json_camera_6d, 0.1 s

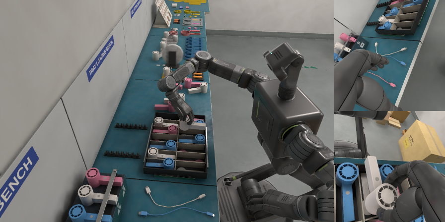R 97 45 1236, 5 72 69, 75 43 -51, 42, tips 15 17 124, 24 74 126, 6 74 125, -10 42 56, -22 42 51. L 322 319 722, 0 77 64, 70 46 -55, 96, tips 15 12 123, 21 -106 124, 4 -106 125, -13 -107 122, -28 -104 102. Base. Camera 1736, 0 -77 -64
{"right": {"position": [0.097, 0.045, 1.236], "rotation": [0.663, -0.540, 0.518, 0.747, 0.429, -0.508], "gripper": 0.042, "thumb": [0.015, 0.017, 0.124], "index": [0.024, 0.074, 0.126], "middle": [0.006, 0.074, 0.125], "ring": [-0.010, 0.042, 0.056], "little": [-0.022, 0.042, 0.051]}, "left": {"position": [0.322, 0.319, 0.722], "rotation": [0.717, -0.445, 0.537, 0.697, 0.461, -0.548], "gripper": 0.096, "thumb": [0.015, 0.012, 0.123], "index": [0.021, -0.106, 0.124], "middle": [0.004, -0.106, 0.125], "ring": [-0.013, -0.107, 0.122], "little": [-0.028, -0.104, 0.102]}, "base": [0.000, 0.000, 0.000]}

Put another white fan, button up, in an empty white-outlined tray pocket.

{"right": {"position": [0.096, 0.060, 1.241], "rotation": [0.664, -0.536, 0.521, 0.746, 0.428, -0.510], "gripper": 0.028, "thumb": [0.017, 0.043, 0.118], "index": [0.023, 0.060, 0.123], "middle": [0.006, 0.061, 0.121], "ring": [-0.010, 0.042, 0.056], "little": [-0.021, 0.041, 0.051]}, "left": {"position": [0.322, 0.319, 0.722], "rotation": [0.717, -0.445, 0.537, 0.698, 0.462, -0.548], "gripper": 0.096, "thumb": [0.015, 0.012, 0.123], "index": [0.021, -0.106, 0.124], "middle": [0.004, -0.106, 0.125], "ring": [-0.013, -0.107, 0.122], "little": [-0.028, -0.104, 0.102]}, "base": [0.000, 0.000, 0.000]}
